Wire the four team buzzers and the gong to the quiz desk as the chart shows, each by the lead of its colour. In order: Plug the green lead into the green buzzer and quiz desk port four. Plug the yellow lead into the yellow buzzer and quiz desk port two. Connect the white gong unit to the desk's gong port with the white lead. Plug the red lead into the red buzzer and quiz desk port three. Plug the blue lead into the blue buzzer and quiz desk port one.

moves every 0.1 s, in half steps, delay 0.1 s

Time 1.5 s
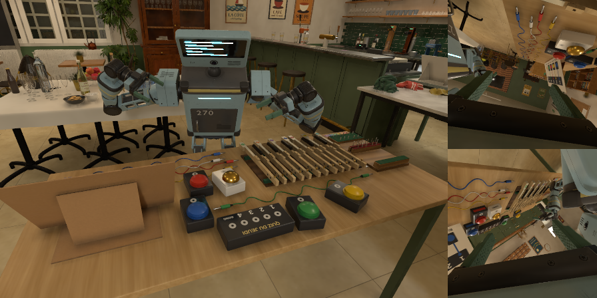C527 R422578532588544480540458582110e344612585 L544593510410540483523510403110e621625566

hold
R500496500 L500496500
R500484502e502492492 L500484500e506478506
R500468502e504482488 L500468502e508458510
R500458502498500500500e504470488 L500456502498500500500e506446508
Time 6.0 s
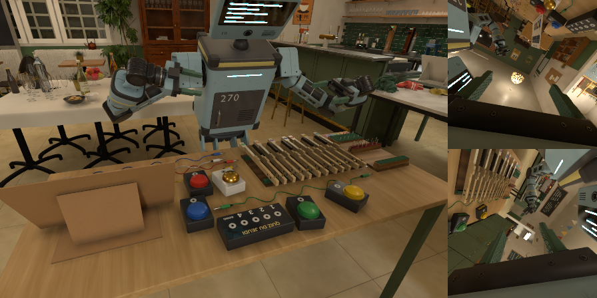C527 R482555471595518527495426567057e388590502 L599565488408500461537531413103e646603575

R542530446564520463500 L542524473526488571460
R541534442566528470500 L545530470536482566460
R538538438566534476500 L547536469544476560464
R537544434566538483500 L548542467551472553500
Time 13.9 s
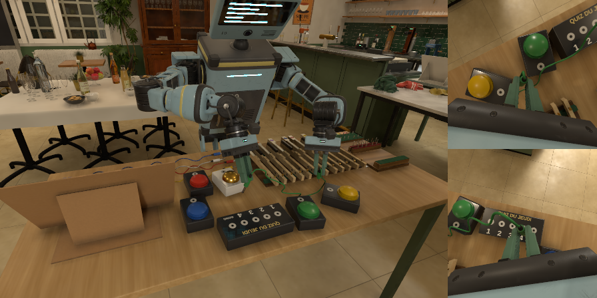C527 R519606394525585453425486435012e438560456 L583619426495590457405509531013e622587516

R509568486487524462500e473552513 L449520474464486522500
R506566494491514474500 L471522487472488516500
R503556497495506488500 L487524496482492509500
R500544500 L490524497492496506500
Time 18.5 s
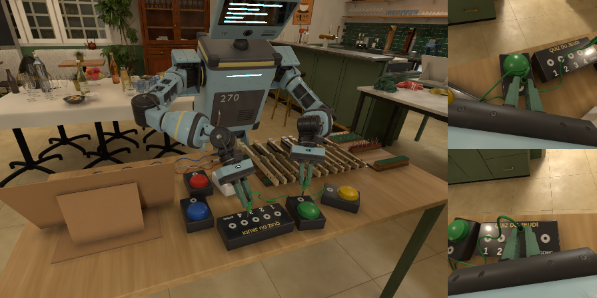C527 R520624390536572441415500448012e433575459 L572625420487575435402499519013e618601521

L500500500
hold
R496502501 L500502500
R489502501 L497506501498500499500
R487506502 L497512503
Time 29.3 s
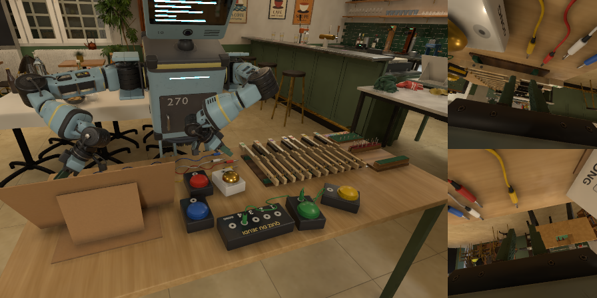C527 R355633424433569472538500408026e330564470 L509634485567570524466501594026e537555480

R502526499 L500526500
hold
hold
hold
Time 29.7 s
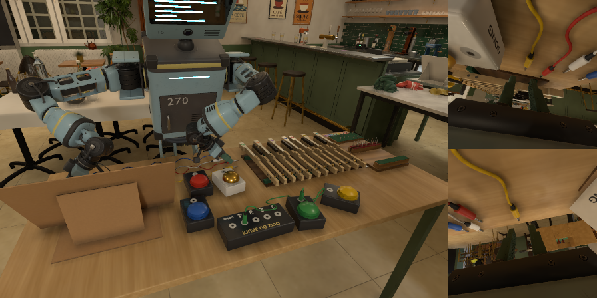C527 R356640423433568471539500408026e332566468 L509641485567571524466500594026e536558479

hold
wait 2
L501498498
hold
hold
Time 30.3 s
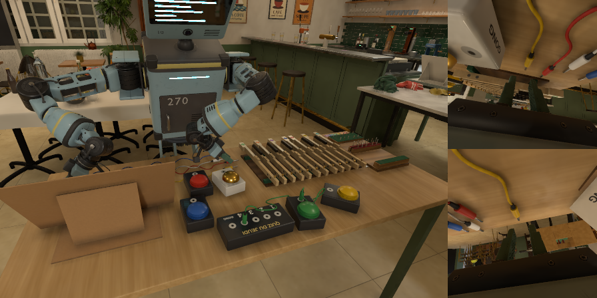C527 R356640424433569471539500408026e332566468 L509640485567571524466500594026e536558479

hold
R494512505 L497512503500498500500
R491526508502502501500 L494526507502496501500
R493538508502504499500 L494536507502496501500
R498540506501504498500 L494540505500496500500
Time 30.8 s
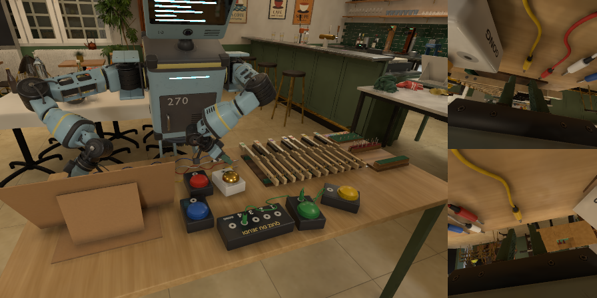C527 R355643424433568472538500408026e332566468 L508643485566571525464500593026e536560479

R499534504 L498534501
R499524502 L499524502
R500514500 L500514500500500500500
R500508500 L500510500
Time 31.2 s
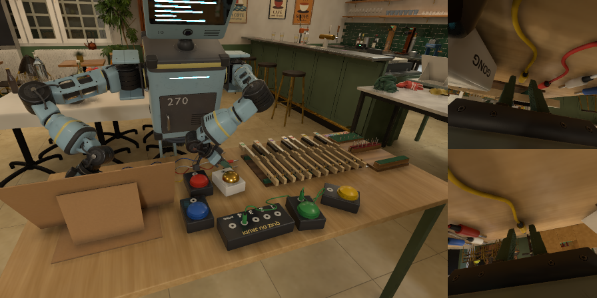C527 R354650425433569474537500407026e334569466 L508650486566570527463500593026e534566479

hold
hold
hold
R502504499 L500502500
R502506499 L500504500
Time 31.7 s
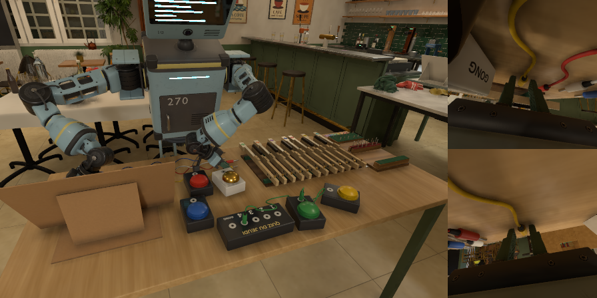C527 R354651425433569474537500407026e334569466 L508652486566570527463500593026e534567479

L500504500
hold
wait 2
R500504500501500498474 L500504500500500500474
hold
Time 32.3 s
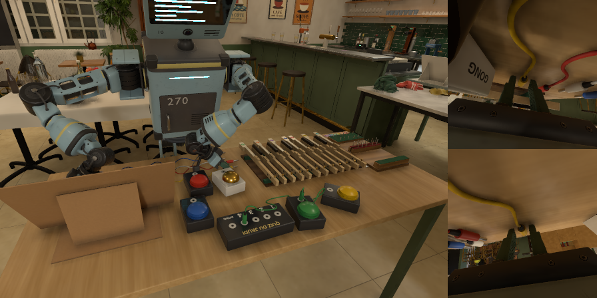C527 R354651425432568473537500407026e334569465 L508652486566570527463500593026e533567479

hold
R501504498
hold
hold
R502476501 L499474502
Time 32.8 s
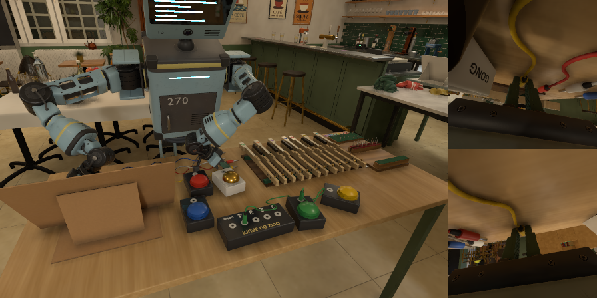C527 R354651425432569474536500407013e334569466 L508652486566570526463501593012e533567479

R504444501 L502442501500498500500e513456500
R510408503499502496500 L506410500496496501500e526428504
R519388506500506492500 L510390501491492503500e540414512
R531382509498510485500 L518384501485488508500e558408523
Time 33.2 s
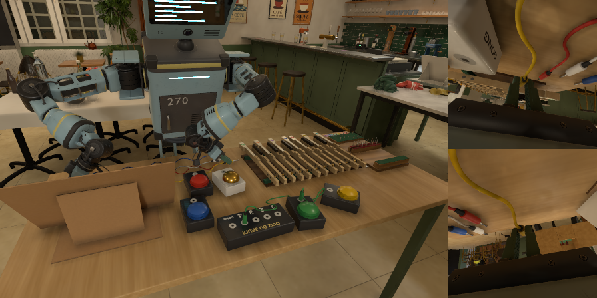C527 R356640425434570474536499407013e331566469 L508640486566571526462501592012e536558479

R541384510497512480500 L525386499481484509500e563400535
R550390513497512476500 L531392501476480510500e555386548
R560394516497514474500 L535394500476480512500e559390559
R569404521497514476500 L539406503476482512500
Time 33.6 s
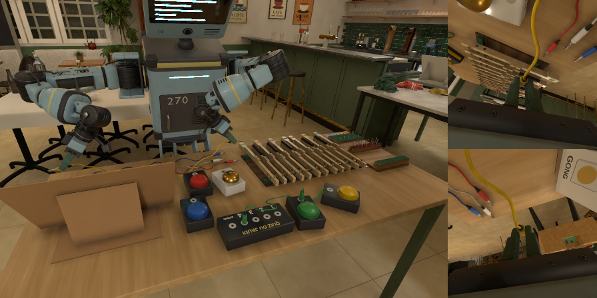C527 R365615428443579477529492404013e328558473 L513615486558579522451512586012e549535487

R582408520497514476500 L544410501476482510500
R590416521497514474500 L550418500476480510500
R596420520497514474500e543452452 L552424499476480510500
R604428521497514474500 L553432497476482510500
